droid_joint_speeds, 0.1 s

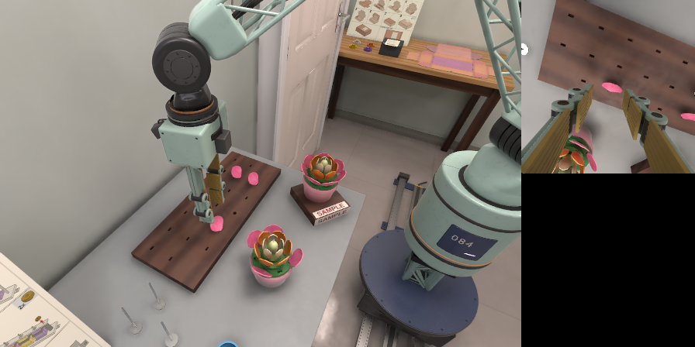R joints 51 39 87 2 57 25, 568 -643 122, 0 5 -100, -97 -23 -1, 52. Torso joints 7. Camera 907 -343 636, -65 -33 -68, -48 88 3

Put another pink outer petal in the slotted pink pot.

[0.07, 0.11, -0.01, 0.09, -0.07, 0.54, 0.71, 0.000]
